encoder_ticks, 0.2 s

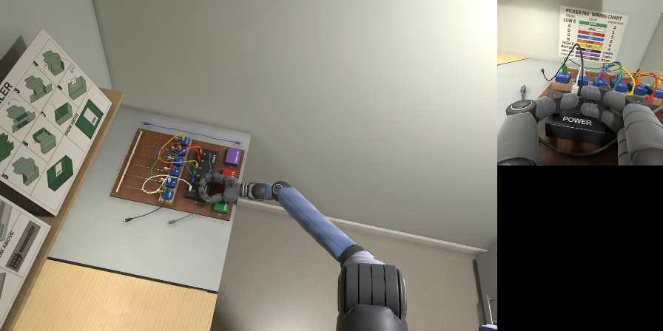R joints -20 26 40 75 -40 23 102, 555 -801 63, 99 4 -14, 5 -100 8, 3, tips 0 -14 159, 15 10 161, -15 12 161. Torso joints 935. Base. Camera 391 41 1557, -1 -56 -83, -98 -16 12
1823,2349,2507,2905,1592,2308,3206,3,0,-14,159,15,10,161,-15,12,161,935,0,0,2048

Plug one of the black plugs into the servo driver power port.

1827,2335,2508,2900,1603,2306,3202,0,0,6,146,15,-6,151,-15,-6,150,934,0,0,2048
